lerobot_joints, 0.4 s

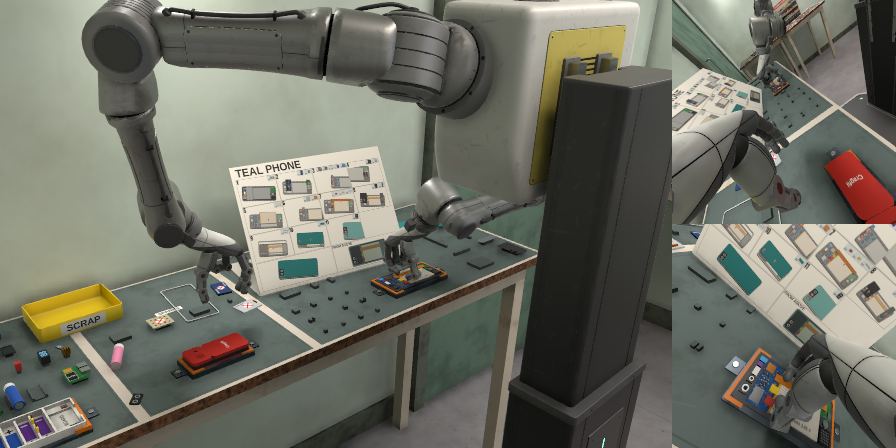R joints 18 41 -76 118 -2 -79 87, 404 -134 18, -15 1 -99, 99 -4 -15, 11, tips 16 30 122, 19 67 119, 7 47 80, -11 44 71. L joints 82 63 -146 102 25 24 23, 476 311 97, 0 0 -100, 3 100 0, 63, tips 12 -11 134, 25 -91 135, 6 -90 135, -11 -43 72. Torso joints 900. Base. Camera -518 901 697, 69 -62 -37, -66 -75 2
{"right_j1.pos": 18.3, "right_j2.pos": 40.7, "right_j3.pos": -76.2, "right_j4.pos": 118.4, "right_j5.pos": -2.2, "right_j6.pos": -79.3, "right_j7.pos": 87.2, "right_grip.pos": 10, "right_thumb_x.pos": 16.3, "right_thumb_y.pos": 29.8, "right_thumb_z.pos": 122.2, "right_index_x.pos": 19.0, "right_index_y.pos": 66.7, "right_index_z.pos": 118.8, "right_middle_x.pos": 7.2, "right_middle_y.pos": 46.9, "right_middle_z.pos": 79.6, "right_ring_x.pos": -10.8, "right_ring_y.pos": 43.7, "right_ring_z.pos": 71.5, "left_j1.pos": 82.5, "left_j2.pos": 63.4, "left_j3.pos": -145.8, "left_j4.pos": 102.0, "left_j5.pos": 25.0, "left_j6.pos": 23.8, "left_j7.pos": 22.5, "left_grip.pos": 61, "left_thumb_x.pos": 12.1, "left_thumb_y.pos": -11.1, "left_thumb_z.pos": 133.8, "left_index_x.pos": 25.4, "left_index_y.pos": -90.9, "left_index_z.pos": 135.5, "left_middle_x.pos": 6.4, "left_middle_y.pos": -90.4, "left_middle_z.pos": 135.1, "left_ring_x.pos": -10.6, "left_ring_y.pos": -43.3, "left_ring_z.pos": 71.6, "t1.pos": 900.0, "forward.pos": 0.0, "left.pos": 0.0, "turn_left.pos": 0.0}

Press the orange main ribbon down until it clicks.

{"right_j1.pos": 17.9, "right_j2.pos": 40.0, "right_j3.pos": -76.5, "right_j4.pos": 116.3, "right_j5.pos": -1.7, "right_j6.pos": -77.9, "right_j7.pos": 87.1, "right_grip.pos": 9, "right_thumb_x.pos": 16.2, "right_thumb_y.pos": 36.3, "right_thumb_z.pos": 120.7, "right_index_x.pos": 18.1, "right_index_y.pos": 67.9, "right_index_z.pos": 122.1, "right_middle_x.pos": 7.1, "right_middle_y.pos": 46.9, "right_middle_z.pos": 79.3, "right_ring_x.pos": -10.8, "right_ring_y.pos": 43.7, "right_ring_z.pos": 69.5, "left_j1.pos": 82.7, "left_j2.pos": 63.2, "left_j3.pos": -146.0, "left_j4.pos": 101.7, "left_j5.pos": 25.0, "left_j6.pos": 24.1, "left_j7.pos": 22.8, "left_grip.pos": 61, "left_thumb_x.pos": 11.9, "left_thumb_y.pos": -10.9, "left_thumb_z.pos": 133.8, "left_index_x.pos": 25.5, "left_index_y.pos": -91.0, "left_index_z.pos": 135.5, "left_middle_x.pos": 6.4, "left_middle_y.pos": -90.5, "left_middle_z.pos": 135.1, "left_ring_x.pos": -10.5, "left_ring_y.pos": -43.3, "left_ring_z.pos": 72.0, "t1.pos": 898.8, "forward.pos": 0.0, "left.pos": 0.0, "turn_left.pos": 0.0}
